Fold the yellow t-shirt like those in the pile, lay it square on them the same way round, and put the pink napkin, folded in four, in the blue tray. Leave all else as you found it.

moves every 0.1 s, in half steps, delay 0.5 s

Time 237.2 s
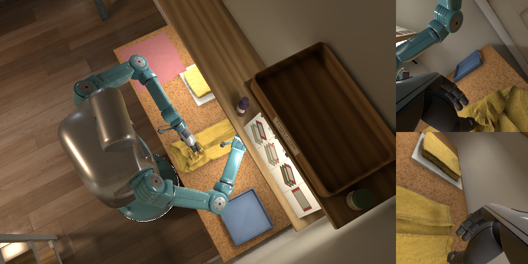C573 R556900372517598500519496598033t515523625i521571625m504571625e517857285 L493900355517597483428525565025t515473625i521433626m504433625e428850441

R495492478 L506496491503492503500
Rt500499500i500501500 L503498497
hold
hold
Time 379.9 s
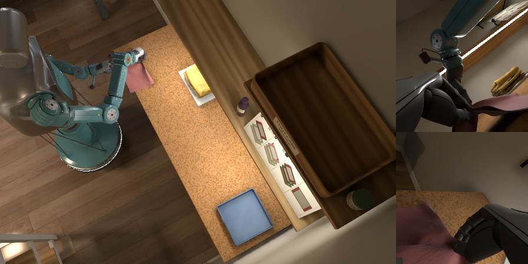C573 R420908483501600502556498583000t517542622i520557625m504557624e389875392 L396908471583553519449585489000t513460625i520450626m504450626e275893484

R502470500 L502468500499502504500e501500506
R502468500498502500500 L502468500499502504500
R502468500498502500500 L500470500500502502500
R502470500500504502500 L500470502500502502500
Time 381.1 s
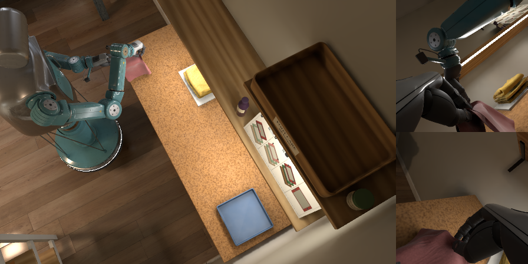C573 R421891483500600500560500580000t517542622i520557625m504557624e394870396 L396891472580558515443582489000t513460625i520449626m504449626e275892487

R507474495500504498500e517482498 L503472503499504504500e522496529
R507476497500504498500e521478497 L505474503499504504500e523496528
R507478497e519480496 L505476505501504504500e521496525
R507480497502504500500e515482495 L503478505501504504500
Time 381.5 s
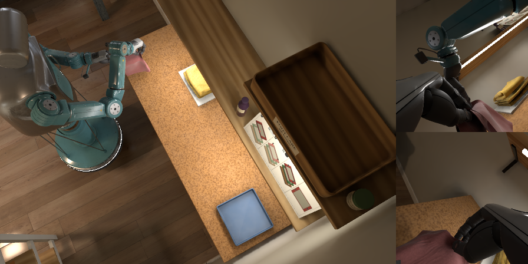C573 R422886482500600501562499578000t517542622i520557625m504557624e396868398 L397886473579560513441580490000t513460625i520449626m504449626e278892491

R507480497502504500500e515482495 L502480502500504502500
R505484497e515484495 L502484502500502502500
R504488499500502498500e513486497 L502490502500502502500
Re507492497 L502494500
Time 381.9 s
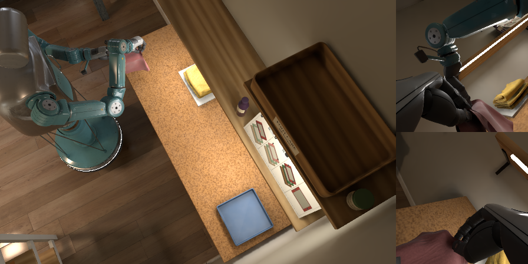C573 R423880482502600502565498576000t517542622i520557625m504557624e399864397 L397880473578562510438578492000t513460625i520449626m504449626e282891497

hold
hold
R500500500
hold
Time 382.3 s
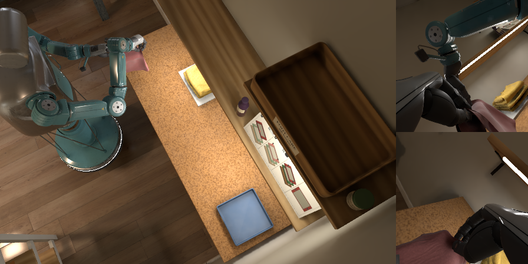C573 R425876481502600503566497575000t517542622i520556625m504557624e402861396 L398876474576564509436577493000t513460625i520449626m504449626e286891501

hold
hold
hold
hold
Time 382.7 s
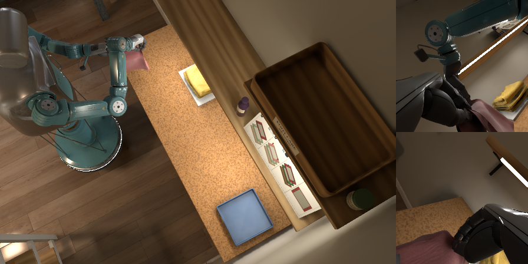C573 R425875481503600503567496574000t517542622i520556625m504557624e403860396 L398875474576564508436577494000t513460625i520449626m504449626e287890502

hold
hold
hold
hold
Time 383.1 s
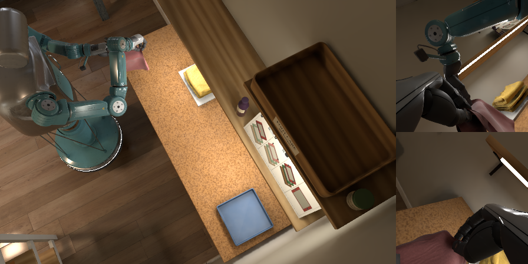C573 R425875481502600503567496574000t517542622i520556625m504557624e403860396 L398875474576564508436577494000t513460625i520449626m504449626e286890502

hold
B502497498
B505491493
B510485488
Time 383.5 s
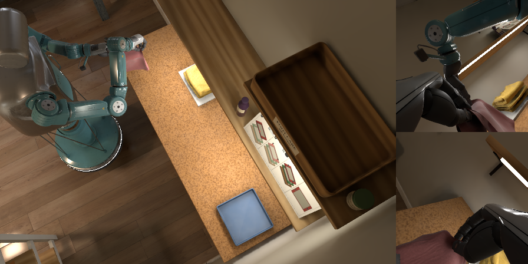C573 R425875481502600503567496574000t517542622i520556625m504557624e403860396 L398875474576564508436577494000t513460625i520449626m504449626e286890502

B514478484
B518472479
B521466475
B524462471
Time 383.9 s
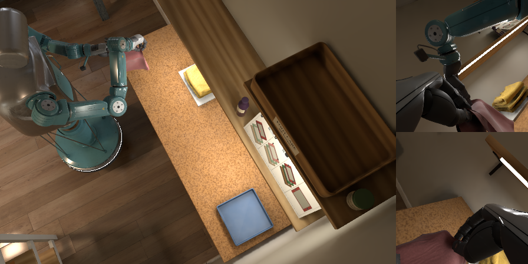C573 R426875481503600503567496574000t517542622i520556625m504557624e403860396 L399875473576564507436577494000t513460625i520449626m504449626e287890502

B526457467
B529452464
B532448462
B533445459
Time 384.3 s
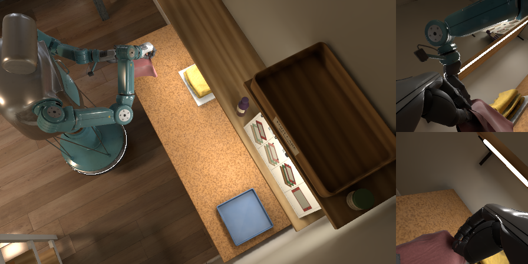C573 R439875467503600503571496570000t517542622i520556625m504557624e411860386 L412875462577564503436577497000t513460625i520449626m504449626e300890497

B534443457
B536441455
B537439454
B537438454
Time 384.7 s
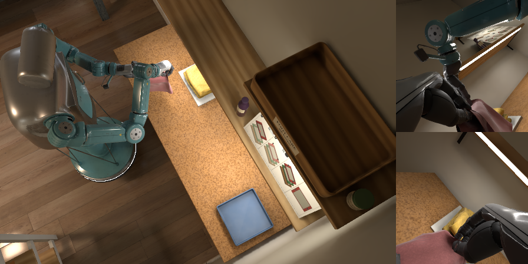C573 R463875441503600502578496563000t517542622i520556625m504557624e426860364 L436875438577564496436577504000t513460625i520449626m504449626e326890486

B536438455
B536440455
B535441456
B534443457
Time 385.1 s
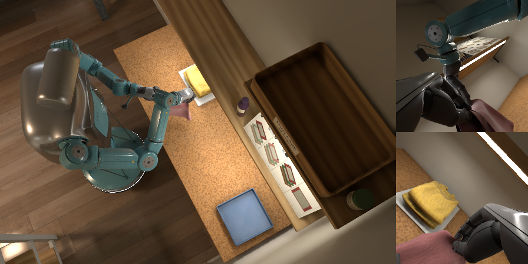C573 R490875403503600502585496552000t516542622i520556625m504557624e442860333 L462875404575564485437577512000t513460625i520449626m504449626e359890466

B533446460
B531450462
B528454465
B526459469
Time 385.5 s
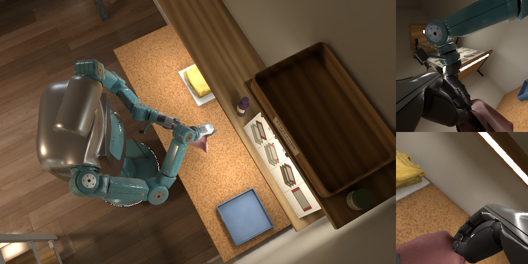C573 R512875360503600502592496540000t516542622i520556625m504557624e455860297 L484875365573564475439577521000t513460625i520449626m504449626e391890441

L498498502 B523463473
B519469476
B516475480
B513481485
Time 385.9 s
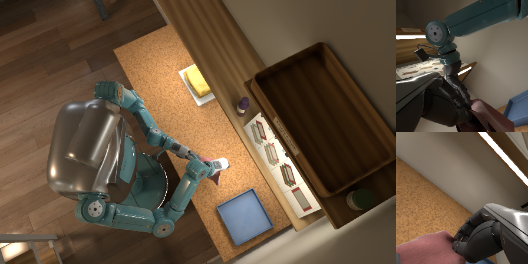C573 R526875321503600501596496528000t516542622i520556625m504557624e462860264 L500875329569564467442577528000t513460625i520449626m504449626e417890415

B509486490
B504493495
hold
hold
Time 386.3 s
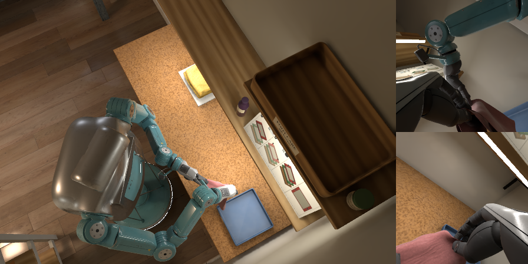C573 R533875294504600501598496520000t516542622i520556625m504557624e464860241 L507875304566564461445577533000t513460625i520449626m504449626e432890395

hold
hold
hold
hold
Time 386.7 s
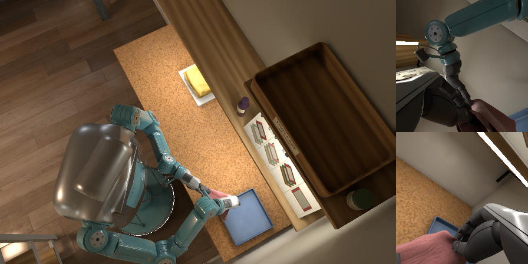C573 R534875285504600501598496518000t516542622i520556625m504557624e465860232 L509875295565564460446577534000t513460625i520449626m504449626e438890387

hold
hold
hold
hold
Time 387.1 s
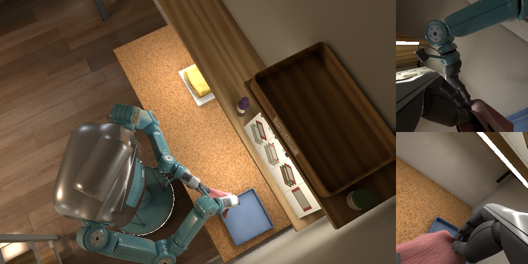C573 R534875285504600501598496518000t516542622i520556625m504557624e465860232 L509875296565564459446577534000t513460625i520449626m504449626e438890387

hold
hold
hold
hold
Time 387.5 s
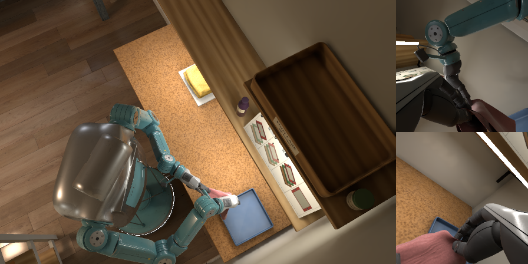C573 R534875285504600501598496518000t516542622i520556625m504557624e465860232 L509875296565564459446577534000t513460625i520449626m504449626e438890387

hold
hold
hold
hold
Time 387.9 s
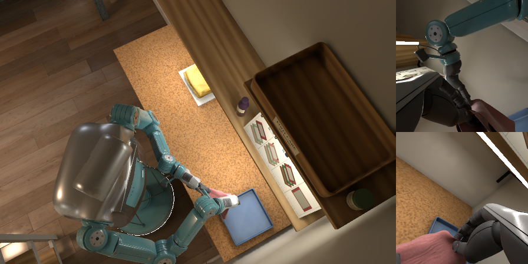C573 R534875285504600501598496518000t516542622i520556625m504557624e465860232 L509875296565564459446577534000t513460625i520449626m504449626e438890387

hold
hold
hold
hold
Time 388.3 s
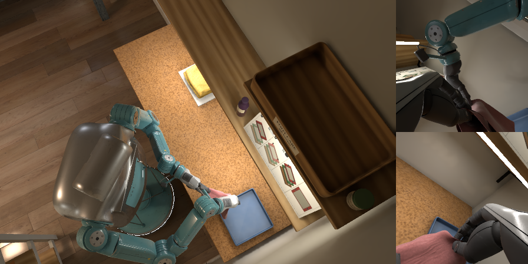C573 R534875285504600501598496518000t516542622i520556625m504557624e465860232 L509875296565564459446577534000t513460625i520449626m504449626e438890387

R505500497500502500500 L506500499502502500500
R508500492502506498500 L513500497502506498500
R513502489505510497500 L517502496504508499500
R516502485505512497500 L522502495504510499500
R518502484505514497500 L526500495506514499500
R521502480505514497500 L528500494507514497500
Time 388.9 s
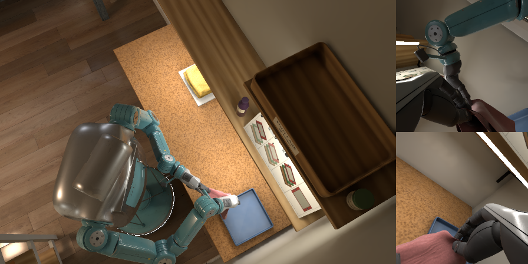C573 R534875285504600501598496518000t516542622i520556625m504557624e465860232 L509875296565564459446577534000t513460625i520449626m504449626e438890387

R523502480505516497500 L530502492507516497500
R523502479505516495500 L533502491507516497500
R526502477507518495500 L536502494509516498500
R526502477507518495500 L537502492509518498500
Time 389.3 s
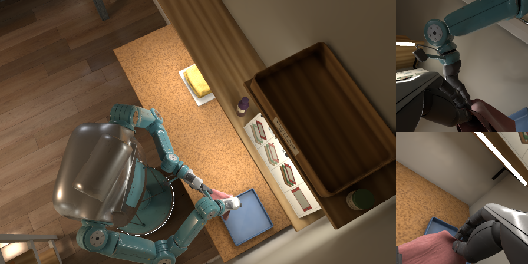C573 R537875283505600503599495512000t516542622i520556625m504557624e464860232 L512875295563565458448576539000t513460625i520449626m504449626e444888389

R526502477507518495500 L537502492509518498500
R526502477507518495500 L536502494509518498500
R525502479508518493500 L534502493509516496500
R523504480508516493500 L534502493509516496500
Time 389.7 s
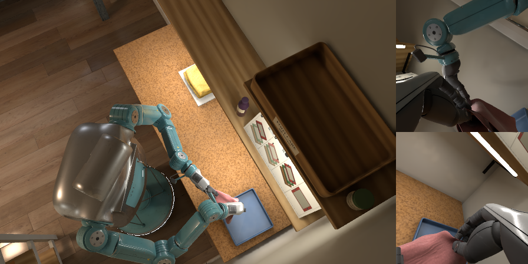C573 R541876279508599506600492500000t516542622i520556625m504557624e464860232 L518876293560566454454575548000t513460625i520449626m504449626e454883393

R522504482506516493500 L532502493507514495500
R520504482506514493500 L532502495507512495500
R520504486508512493500 L528504496507512495500
R517504487508512492500 L527504498508510492500
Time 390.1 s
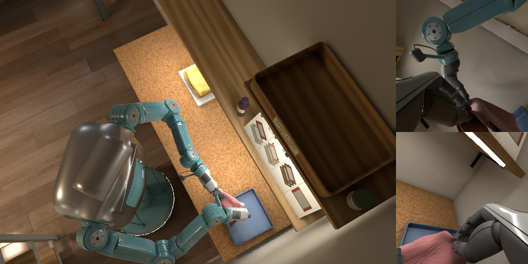C573 R547876275512599510599489486000t516542622i520556625m504557624e464861232 L526876292555568451462572558000t513460625i520449626m504449626e466875396

R518504492507510489500 L527504500508510490500
R518506492507510487500 L527504500508510490500
R518508492509510488500 L529506500511510488500
R519510490511512486500 L529508498511510488500
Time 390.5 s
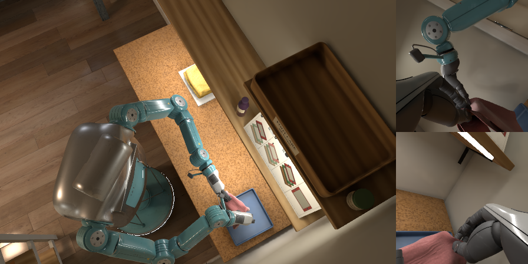C573 R552877271518597513596486475000t516542622i520556625m504557624e464861232 L533877290552569450471570566000t513460625i520450626m504449626e475867397

R521508490509512486500 L529506498509510488500
R518508492509510486500 L527506498509510486500
R518508494509510486500 L527508500511510486500
R518510494509510486500 L527508500511510486500
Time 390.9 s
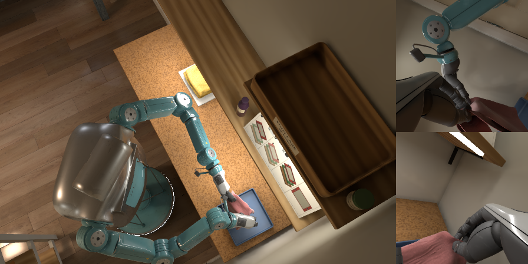C573 R556878269526595517592481466000t516542622i520556625m504557624e462863233 L539878290553568450481567572000t513460625i520450626m504449626e480860398

R517510496509510486500 L527508500509508486500
R517508496509510486500 L525508499509508488500
R515506495509510488500 L523508499509508488500
R513508495507508487500 L520506500508508490500
